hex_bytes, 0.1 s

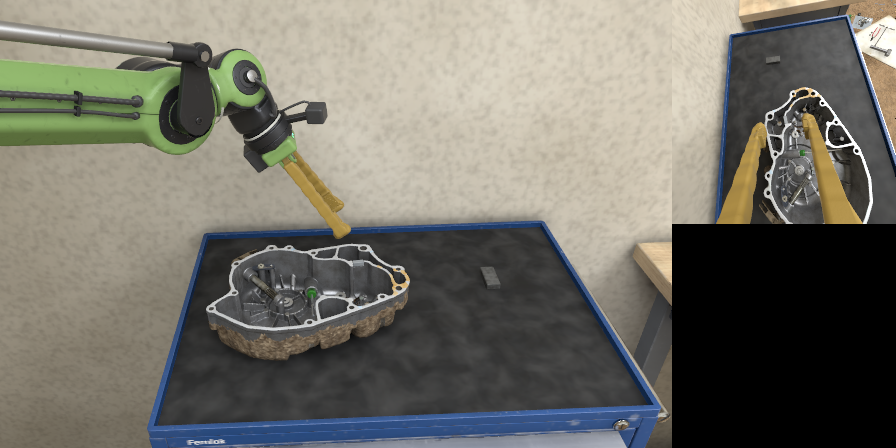R -11 460 723, 53 85 7, 13 0 -99, 55. Camera 630, -1 55 84, 100 2 0

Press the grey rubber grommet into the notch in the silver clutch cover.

7F58027838008008000D8
